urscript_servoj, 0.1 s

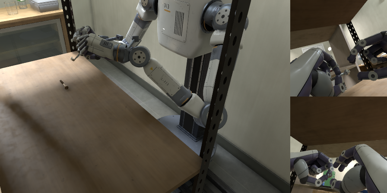R joints 6 30 -19 126 -43 4 101, 503 -72 965, 59 79 -13, 32 -8 94, 24, tips 15 28 124, 24 67 125, 6 66 125, -10 40 66, -22 39 59. L joints 28 21 -36 124 17 -36 32, 540 -36 956, 55 -66 -51, -50 22 -83, 0, tips 17 -39 105, 20 -52 108, 6 -45 63, -10 -42 56, -22 -42 51. Torso joints 551. Camera 787 706 1279, -48 -67 -56, -81 58 1
servoj([0.1123, 0.5322, -0.3403, 2.1959, -0.7548, 0.0733, 1.7546]) # right
rq_move(192) # right
set_thumb([0.015, 0.028, 0.124]) # right
set_index([0.024, 0.067, 0.125]) # right
set_middle([0.006, 0.066, 0.125]) # right
set_ring([-0.010, 0.040, 0.066]) # right
set_little([-0.022, 0.039, 0.059]) # right
servoj([0.4948, 0.3657, -0.6233, 2.1624, 0.3039, -0.6254, 0.5600]) # left
rq_move(255) # left
set_thumb([0.017, -0.039, 0.105]) # left
set_index([0.020, -0.052, 0.108]) # left
set_middle([0.006, -0.045, 0.063]) # left
set_ring([-0.010, -0.042, 0.056]) # left
set_little([-0.022, -0.042, 0.051]) # left
set_torso([0.551])

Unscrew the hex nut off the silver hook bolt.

servoj([0.1188, 0.5296, -0.3470, 2.1920, -0.7557, 0.0692, 1.7529]) # right
set_index([0.024, 0.066, 0.125]) # right
set_middle([0.006, 0.066, 0.126]) # right
set_little([-0.021, 0.039, 0.059]) # right
servoj([0.4936, 0.3663, -0.6222, 2.1619, 0.3043, -0.6245, 0.5611]) # left
rq_move(254) # left
set_thumb([0.020, -0.054, 0.097]) # left
set_index([0.022, -0.036, 0.096]) # left
set_ring([-0.011, -0.042, 0.057]) # left
set_little([-0.021, -0.041, 0.052]) # left
